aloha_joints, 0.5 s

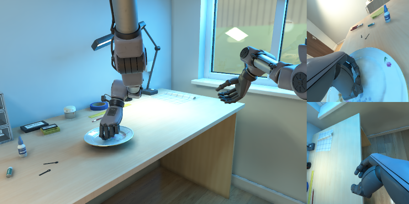R joints -4 6 106 30 -69 87, 479 -196 178, 31 86 -40, 44 -50 -75, 27, tips 15 26 124, 22 68 126, 5 68 125, -13 68 122, -33 69 110. L joints 28 -3 35 -16 -98 161, 407 309 18, 0 0 -100, 91 -40 0, 0, tips 16 -35 108, 21 -54 110, 5 -44 73, -11 -40 65, -27 -37 59. Torso joints 586. Base. Camera -456 217 430, 95 -11 -29, -12 -99 -2
[0.486, -0.051, 0.609, -0.273, -1.707, 2.812, 0.00, 0.016, -0.035, 0.108, 0.021, -0.054, 0.110, 0.005, -0.044, 0.073, -0.011, -0.040, 0.065, -0.027, -0.037, 0.059, -0.077, 0.106, 1.858, 0.517, -1.208, 1.513, 0.28, 0.015, 0.026, 0.124, 0.022, 0.068, 0.126, 0.005, 0.068, 0.125, -0.013, 0.068, 0.122, -0.033, 0.069, 0.110, 0.586, 0.000, 0.000, 0.000]

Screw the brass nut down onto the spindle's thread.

[0.331, -0.101, 0.805, -0.552, -1.621, 2.434, 0.00, 0.016, -0.038, 0.107, 0.021, -0.049, 0.108, 0.005, -0.044, 0.068, -0.011, -0.041, 0.060, -0.027, -0.038, 0.055, -0.077, 0.106, 1.859, 0.517, -1.208, 1.513, 0.28, 0.015, 0.027, 0.124, 0.023, 0.068, 0.126, 0.005, 0.068, 0.125, -0.013, 0.069, 0.122, -0.032, 0.069, 0.110, 0.586, 0.000, 0.000, 0.000]
